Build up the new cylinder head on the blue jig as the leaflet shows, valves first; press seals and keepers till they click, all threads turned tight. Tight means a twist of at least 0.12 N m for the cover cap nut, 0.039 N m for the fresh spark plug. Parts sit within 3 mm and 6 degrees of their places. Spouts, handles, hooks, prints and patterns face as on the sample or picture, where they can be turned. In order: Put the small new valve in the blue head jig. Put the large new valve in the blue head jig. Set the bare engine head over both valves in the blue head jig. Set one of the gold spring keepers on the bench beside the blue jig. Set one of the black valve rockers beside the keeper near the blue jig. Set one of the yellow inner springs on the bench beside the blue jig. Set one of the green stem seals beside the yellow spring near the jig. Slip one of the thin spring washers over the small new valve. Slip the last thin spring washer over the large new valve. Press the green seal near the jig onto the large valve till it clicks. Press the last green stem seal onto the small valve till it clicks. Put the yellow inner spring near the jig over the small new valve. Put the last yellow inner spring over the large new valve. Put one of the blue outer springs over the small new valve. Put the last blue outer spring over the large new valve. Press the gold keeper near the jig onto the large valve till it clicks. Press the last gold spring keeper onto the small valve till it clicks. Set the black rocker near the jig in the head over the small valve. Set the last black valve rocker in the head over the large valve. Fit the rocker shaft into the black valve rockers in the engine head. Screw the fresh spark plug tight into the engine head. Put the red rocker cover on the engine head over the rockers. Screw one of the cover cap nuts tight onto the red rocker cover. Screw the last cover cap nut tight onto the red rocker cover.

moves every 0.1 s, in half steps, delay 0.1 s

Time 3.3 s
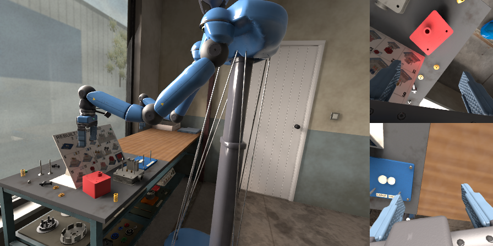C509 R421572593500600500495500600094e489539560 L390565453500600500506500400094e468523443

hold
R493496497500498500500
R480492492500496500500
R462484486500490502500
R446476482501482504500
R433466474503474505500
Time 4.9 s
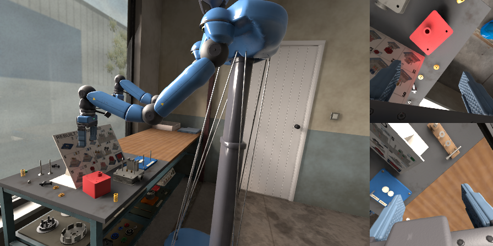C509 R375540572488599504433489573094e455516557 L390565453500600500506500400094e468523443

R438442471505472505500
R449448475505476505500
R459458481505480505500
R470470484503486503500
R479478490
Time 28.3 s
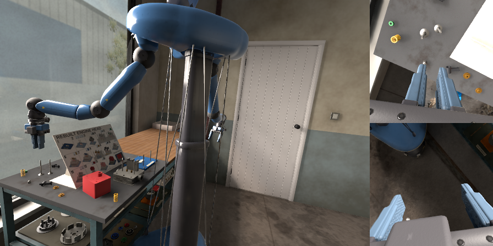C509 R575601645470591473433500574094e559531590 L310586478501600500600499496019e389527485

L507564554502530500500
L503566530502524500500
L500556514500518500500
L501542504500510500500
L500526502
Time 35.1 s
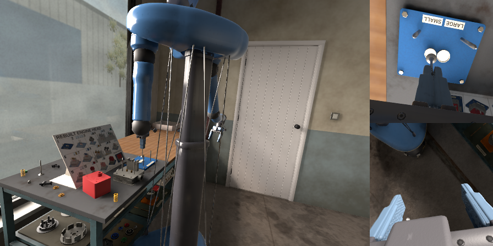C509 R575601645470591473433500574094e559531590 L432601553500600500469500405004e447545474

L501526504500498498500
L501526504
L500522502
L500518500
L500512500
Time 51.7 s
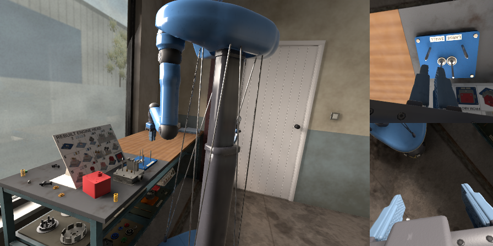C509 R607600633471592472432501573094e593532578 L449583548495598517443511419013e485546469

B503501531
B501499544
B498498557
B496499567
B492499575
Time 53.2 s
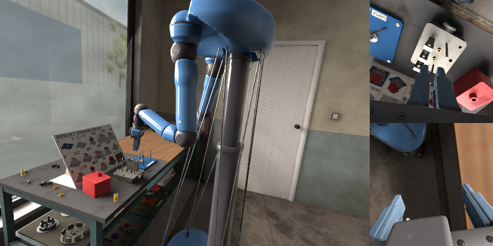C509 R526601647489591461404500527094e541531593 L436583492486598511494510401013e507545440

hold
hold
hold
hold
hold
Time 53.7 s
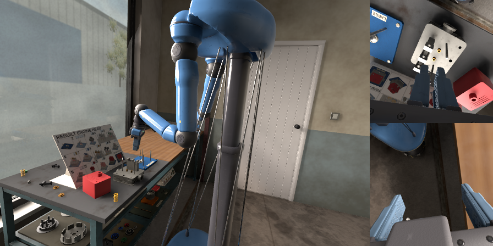C509 R526601647489591461404500527094e541531592 L436583492486598511493510401013e507545440

hold
L498504504498504499522
L492512509495508496500
L487520516494514493500
L483526519491518492500
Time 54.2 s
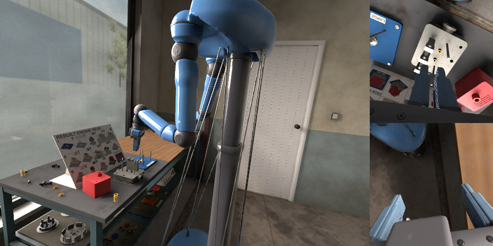C509 R526601647489591461404500527094e541531592 L435584494488599509489508401017e505546442

L483530519489522491500
L483532519491522492500
L489530515492520492500
L494526508494516493500
L497520503496510494500
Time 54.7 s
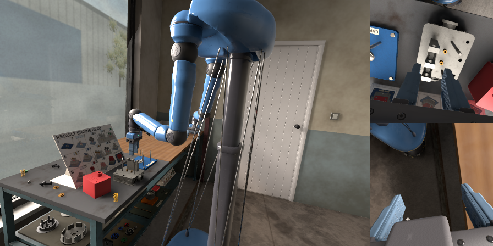C509 R526601647489591461404500527094e541531592 L431593499497600502471501404035e496546449

L499514502497506497500
L500508500
hold
hold
hold
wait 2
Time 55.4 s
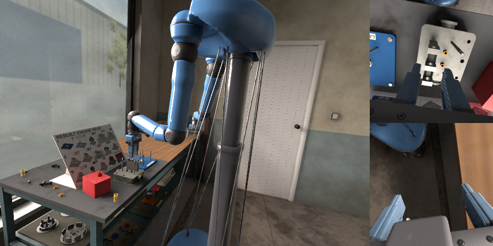C509 R526601647489591461404500527094e541531592 L431596499500600500467500406035e494546450

hold
L499510502
L497522503
L497532503
L499534502501500498500
L500528500
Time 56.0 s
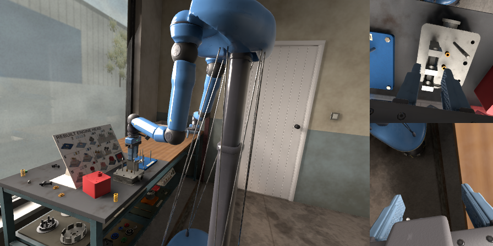C509 R526601647489591461404500527094e541531592 L430601499500600500467500406035e493546450

L500520500
L501516498
L501512498
L500508500
hold
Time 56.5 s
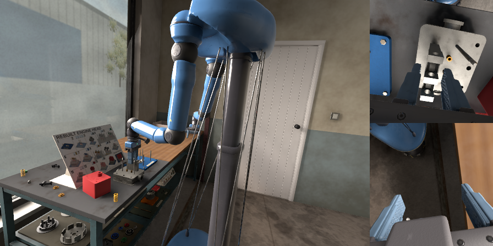C509 R526601647489591461404500527094e541531592 L430606499500600500467500406035e493546450

hold
L500498500500500500465
hold
hold
hold
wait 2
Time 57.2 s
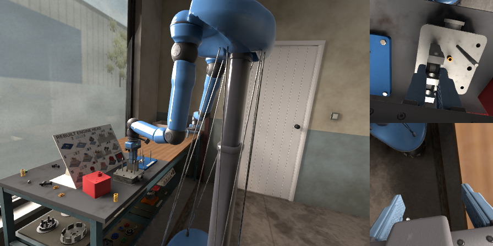C509 R526601647489591461404500527094e541531592 L430606499501600500467500406020e493546450

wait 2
L500484500
L500468500
L494446504499496502500
L486436507497492503500
L476440516497480503500
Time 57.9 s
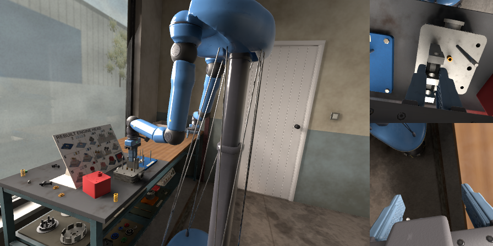C509 R526601647489591461404500527094e541531592 L430602500501600501468501405020e493546450

L465458522499470502500
L458474528499466502500
L457480530497466501500
L461472531497466503500
L469462532497466503500
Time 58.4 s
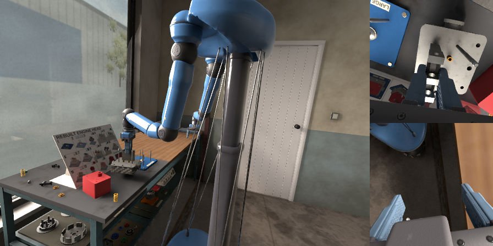C509 R526601647489591461404500527094e541531592 L421593506501600501495501400020e483544458

L475456533497464501500
L481452533497464501500
L487450531497466501500
L489448530499468502500
L492450534499466502500
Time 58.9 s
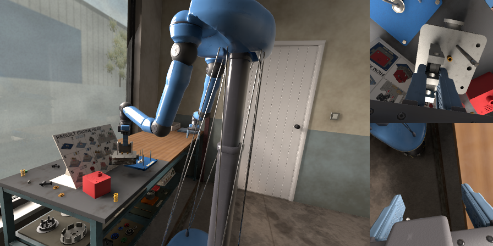C509 R526601647489591461404500527094e541531592 L413584515500600500529500404020e474541466

L497454538497466501500
L504458543498466499500
L509464545498466499500
L515470547498466499500
L518476549497464501500
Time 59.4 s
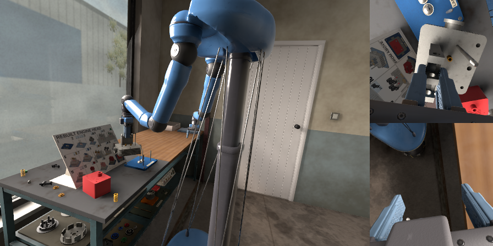C509 R526601647489591461404500527094e541531592 L413574526500600500559500419020e469538473

L521480548497464501500
L524484547498466499500
L526488546499466497500
L525488548500466500500
L524492545500468500500
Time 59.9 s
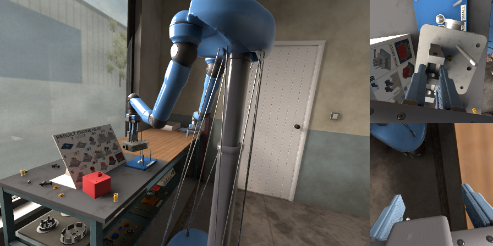C509 R526601647489591461404500527094e541531592 L418572540500600500583500444020e469535481

L524496541498470499500
L520500530499476497500
L514502523499482497500
L510506513499488497500
L508506508
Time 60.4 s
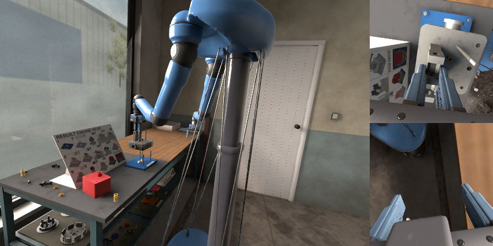C509 R526601647489591461404500527094e541531592 L423574550499600500595501467020e469532486

L504502502
hold
hold
hold
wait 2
L503488497500500496500
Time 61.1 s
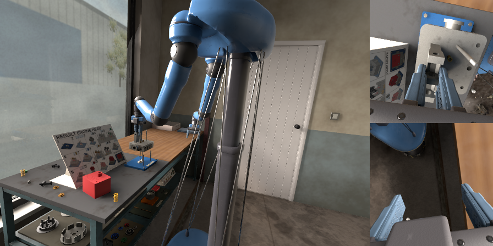C509 R526601647489591461404500527094e541531592 L424576551499600500595501469020e470532487

hold
L503488497
hold
hold
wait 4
L502498501
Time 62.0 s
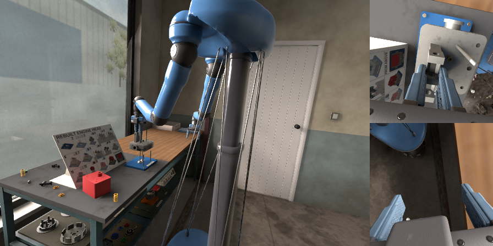C509 R526601647489591461404500527094e541531592 L424576551500600500595500469020e469532487

L499506502501498498500
L499510502
L500510500
L503508499
L503506499
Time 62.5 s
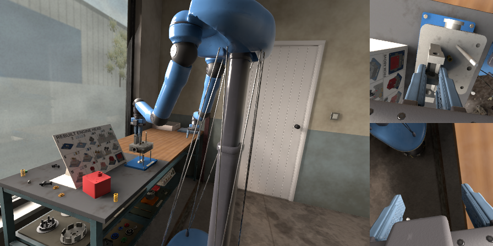C509 R526601647489591461404500527094e541531592 L423580552500600501595500470020e469532487

L503502499
L503500499
L503500497
L503500497
L503500499
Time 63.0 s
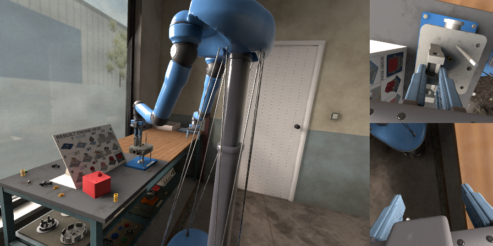C509 R526601647489591461404500527094e541531592 L423584552500600501595500470020e470532486

L503498499
L503494499
hold
hold
L503504499
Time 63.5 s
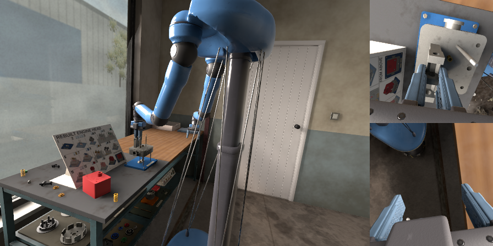C509 R526601647489591461404500527094e541531592 L423586552500600501595500470020e470533486

L503518499
L503524497
L503526499
L503528499
L503528499
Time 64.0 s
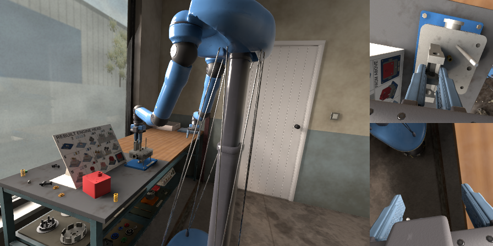C509 R526601647489591461404500527094e541531592 L423593552500600501595500470020e470533486

L503524499
L503522499
L503514499
L503506499
L501496498
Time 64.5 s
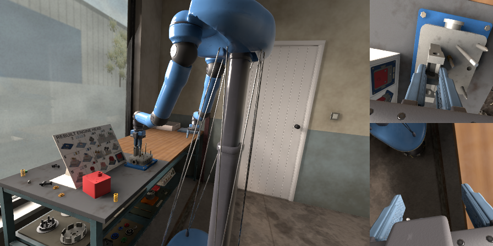C509 R526601647489591461404500527094e541531592 L423602552500600501595500470020e469532487

hold
hold
L503492499
L503500499500500500513
hold
hold
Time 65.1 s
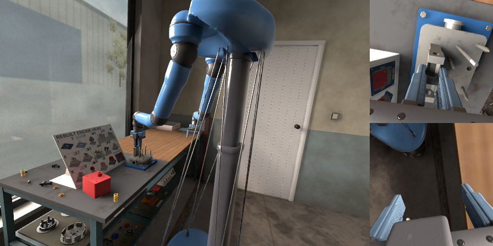C509 R526601647489591461404500527094e541531592 L423603552500600500595500470020e469532487

hold
hold
hold
hold
hold
hold
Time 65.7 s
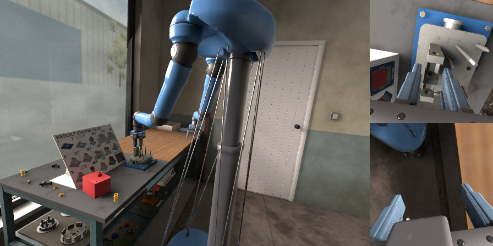C509 R526601647489591461404500527094e541531593 L423603552500600500595500470033e469532487

hold
L500500500
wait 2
L500500500
hold
R500498500 L500496500
R499488508501502498500 L500484500
R497476518502506496500 L501468498
R494462530505514493500 L501444498
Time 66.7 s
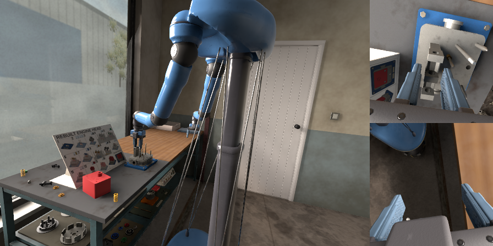C509 R526600648489591461404501528094e541531593 L423601552500600501595500470033e469532487

R493452538508520491500 L502428490500496500500
R491442546510524487500 L511434459500490500500
R489434552510528487500 L519452425500482500500
R488430554512532488500 L523472404498480499500
R491428553512532488500 L526488394498478499500
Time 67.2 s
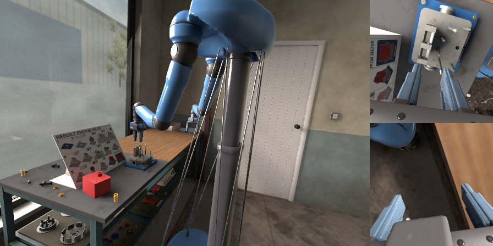C509 R523585661492595471413507549094e539527598 L426585541499600501598501479033e473537479

R490430554512530488500 L526498392498478499500
R487430555514530488500 L524502393498478499500
R487432555513532490500 L523502395498478499500
R489432556513532490500 L525504395498480499500
R491430557513532490500 L525508400498480499500
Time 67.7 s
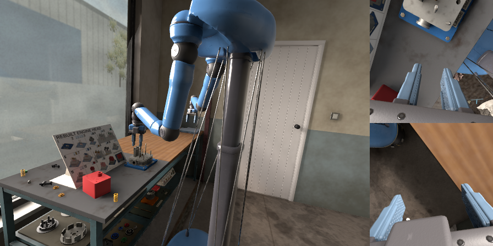C509 R520566676495599484433509573094e536520606 L432585512500600501600500499033e486545459

R490430554514530493500 L524514408498482499500
R490434550513528495500 L518522427500484500500
R491442546512528497500 L511530448500488500500
R492450540510524496500 L505530472498492499500
R492460534508518497500 L503524488
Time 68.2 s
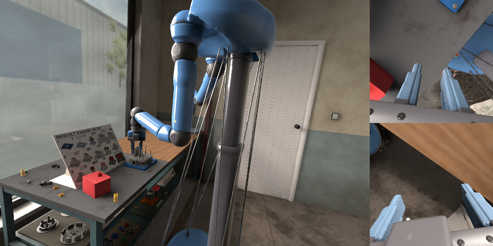C509 R518548690499600497456502590094e533509615 L437590492500600501599500514033e500546446

R494472524 L502512496
R496480516502502501500 L500504500
hold
R502496501
hold
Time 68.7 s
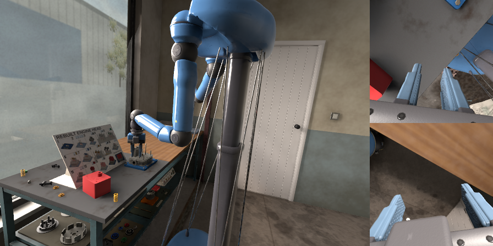C509 R516542695500600500462500592094e532503619 L437593492500600500599500514033e501546445

hold
hold
B503501500
B509504500
B515507500
L496502500500500500500 B520509499
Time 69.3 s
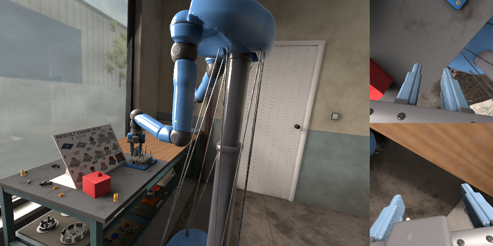C509 R516542695499600500461500592094e530503619 L436592492500600500599500514033e499546445

B525511499
B529513499
B532515500
B534516499
B535516499
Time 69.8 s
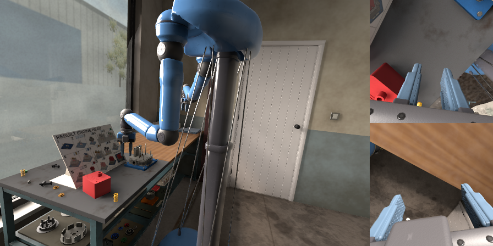C509 R500543695499600500462500592094e515503619 L420593493500600500599500514033e484546446

B535515498
B540513492
R480494485 B542511489
B536510494
R450502490500500494500 B526512502
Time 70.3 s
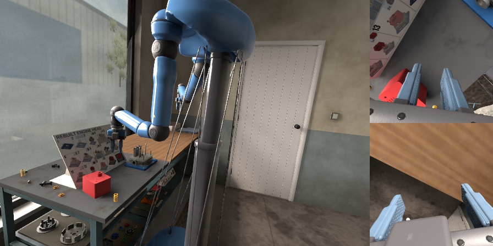C509 R487542698497600500463499593094e493506619 L405590495498600500599502513033e462546448

R482498491 B522513508
B520513513
B514510509
hold
R495542548
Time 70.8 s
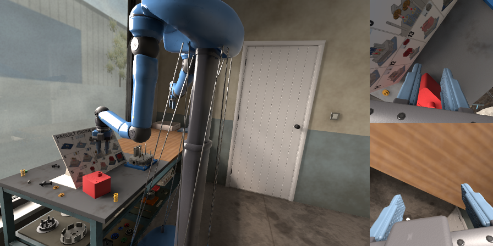C509 R469537691500600503462498593094e479500623 L388592491500600502599500514033e446546451

R505540550
R522534531
R526532506
R516534498489500500500
R502568490479500499500
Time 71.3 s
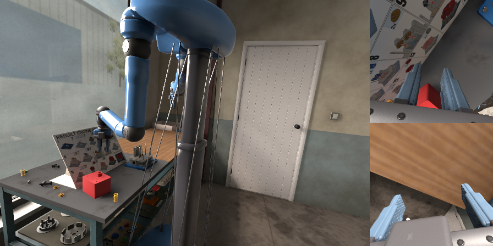C509 R474536704499600507466493594094e485496630 L386592502500600500599500510033e444546456

R506592474472500496500
R503598475468500494500
R500600478468500494500
R514558508485500499500 L502498507500500500487 B500499500
L500494496502498501500
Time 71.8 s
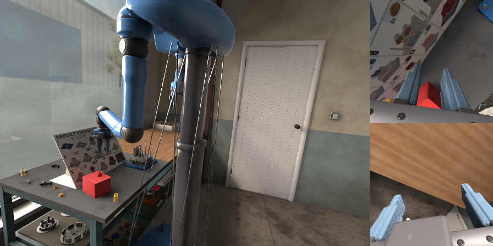C509 R472538701500600505466496594094e485494629 L386592500500600500599500511033e444546454

R509564488479500498500 L490494477506496500500
L479502454513494501500
R506578479 L469510437519492501500
L462518426521490502500
L459520418523490502500
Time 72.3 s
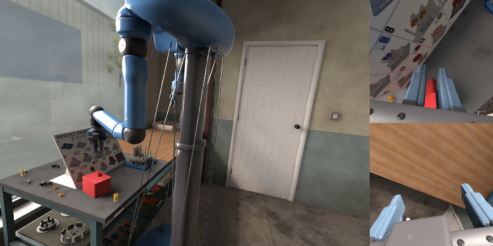C509 R473535703498599510465490593094e485494628 L382591489499599510599499515020e449546450

L460518414525488503500
R501582481474500496500 L461516410525488503500
L467518406524486505500
R503578480 L467522406524486509500
R503578482474500494500 L461532412524484511500
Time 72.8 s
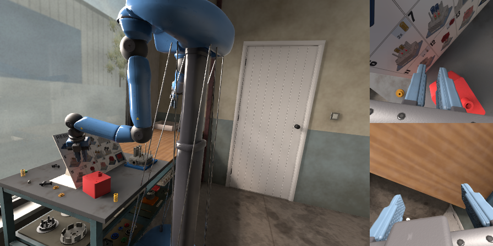C509 R474536704497600509465491593094e486495629 L372595466495594533597497526020e455546454

L449542425523484513500
R500582483474500496500 L433554446523484513500
L423562473523484513500
R501584481 L424558508523484513500
L434552533523484513500
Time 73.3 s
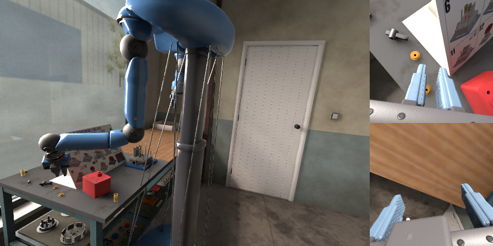C509 R473536704498600509465491593094e486494629 L358607448478582553592500539020e444546454

L450548541517486511500
R505582481 L466542538512490507500
L481534527
L491526514502498501500
R501580481474500496500
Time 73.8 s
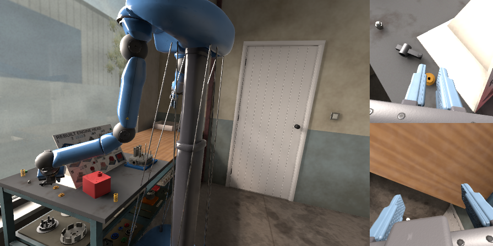C509 R474536703498600509465491593094e486494629 L346619455466571561588500548020e435546451

R501582481 L500506506500500500500
hold
hold
hold
R503582480
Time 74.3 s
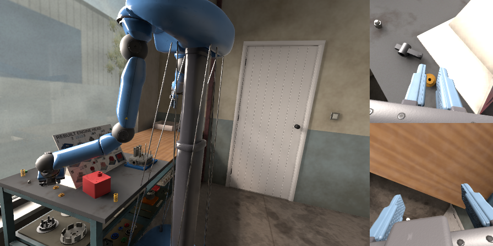C509 R473536703498600508465491593094e486494629 L346620455465571562587500549020e435546451

L498504506
R503582482472500496500 L500506506
hold
R503582482
hold
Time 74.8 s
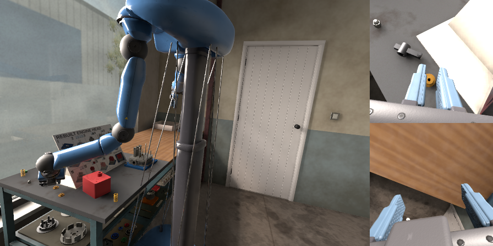C509 R473536704498600508465492593094e486493630 L346621456465571562587500549020e435546451

R502586477
R502586477
hold
hold
L498504506500500500504
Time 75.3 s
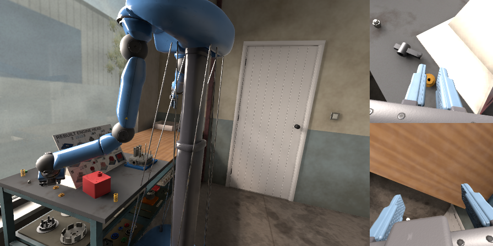C509 R473536703498600508465492593094e486494629 L346621456465571562587500549020e435546451

R503584480 L495510507
L494514510
L496516511499500497500
R502584477 L497516507
L497516503
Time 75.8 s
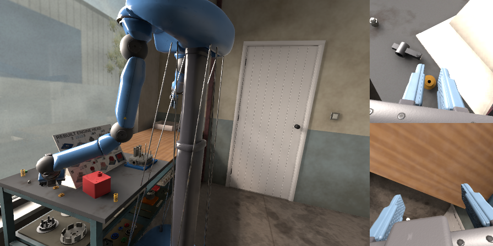C509 R474536703498600508465492593094e486494630 L345623457466571562587500549024e433545450

R502584479 L499514504
R503582482
hold
R503584480 L499502504500500500476
R502584479472500496500
R502584479
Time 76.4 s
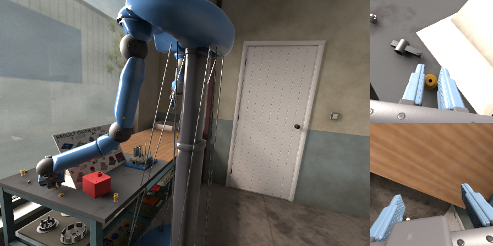C509 R474537703498600508465492593094e486494629 L345625457465571562587500549024e432545450

hold
R504586478
hold
hold
hold
R502586477 L500486504
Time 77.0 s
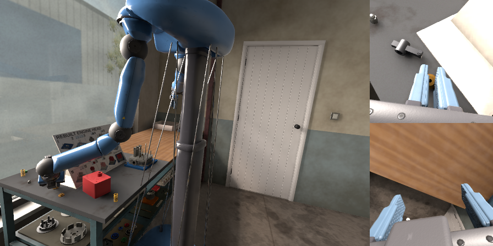C509 R474537703498600507465492593094e486493630 L345625457465570562587500549014e432545450

L504470501
L520454493497508497500
L539444483496516494500
L562438479496524494500
L577438482497530492500
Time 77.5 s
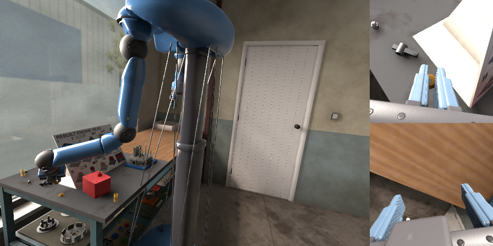C509 R473537703498600507465493593094e486494629 L350615454470572562590499544014e438546451

L580444509499532491500
L575452544499534491500
L564474578498534493500
R503586480 L552496599500532494500
L546512605500530494500
